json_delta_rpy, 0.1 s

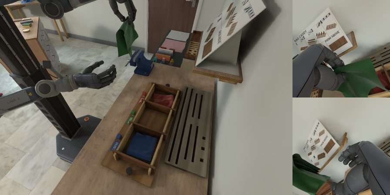R 524 -24 367, 23 97 8, 97 -23 0, 51, tips 15 14 124, 21 80 126, 4 80 125, -12 81 122, -28 82 109. L 555 134 490, 31 4 -95, -94 -14 -31, 0, tips 15 -44 122, 20 -59 125, 4 -58 125, -13 -54 122, -28 -56 109. Base. Camera 851 -439 720, -23 64 -74, 94 35 1

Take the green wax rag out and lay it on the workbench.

{"right": {"position": {"x": 0.6, "y": 0.6, "z": 0.8}, "rotation": {"roll": 0.0, "pitch": 0.1, "yaw": -0.3}}, "left": {"position": {"x": 0.5, "y": 0.6, "z": 0.5}, "rotation": {"roll": -0.1, "pitch": 0.0, "yaw": 0.5}}}
